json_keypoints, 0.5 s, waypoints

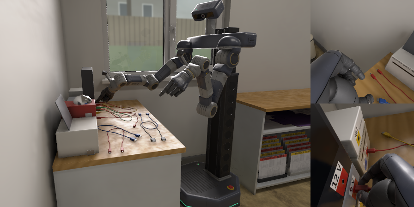R 709 -288 864, 73 -14 -67, -33 -93 -16, 0, tips 9 41 122, 15 63 127, 6 45 63, -10 43 56, -22 42 51. L 526 266 995, 56 -47 -68, -65 -76 -1, 18, tips 15 -24 124, 15 -71 125, 6 -43 74, -10 -40 66, -21 -39 60. Base. Camera 1000 1097 1175, -45 -86 -23, -89 46 0
{"right": {"points": [622.0, -271.2, 945.2, 712.4, -278.8, 866.0, 705.8, -297.4, 862.7], "thumb": [8.8, 41.1, 121.9], "index": [15.0, 62.6, 126.8], "middle": [6.4, 44.7, 62.7], "ring": [-10.4, 42.9, 55.9], "little": [-21.8, 41.7, 51.0]}, "left": {"points": [458.9, 322.2, 1077.4, 513.6, 251.3, 995.3, 538.5, 280.6, 995.5], "thumb": [15.1, -23.6, 124.0], "index": [14.9, -70.6, 125.2], "middle": [6.4, -43.4, 74.2], "ring": [-9.6, -40.1, 65.9], "little": [-21.0, -39.4, 59.8]}, "base": [0.0, 0.0, 0.000]}

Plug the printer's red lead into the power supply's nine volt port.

{"right": {"points": [604.5, -265.9, 957.9, 698.7, -264.6, 881.3, 687.2, -299.0, 875.4], "thumb": [12.1, 25.4, 123.3], "index": [15.0, 73.4, 124.9], "middle": [6.4, 43.7, 67.2], "ring": [-10.4, 41.4, 59.9], "little": [-21.8, 40.2, 54.5]}, "left": {"points": [458.7, 321.3, 1077.3, 513.9, 250.6, 995.2, 538.6, 280.2, 995.4], "thumb": [15.0, -23.6, 124.0], "index": [14.8, -70.9, 124.9], "middle": [6.4, -43.5, 74.5], "ring": [-9.7, -40.4, 65.2], "little": [-20.8, -39.4, 60.0]}, "base": [0.0, 0.1, 0.000]}
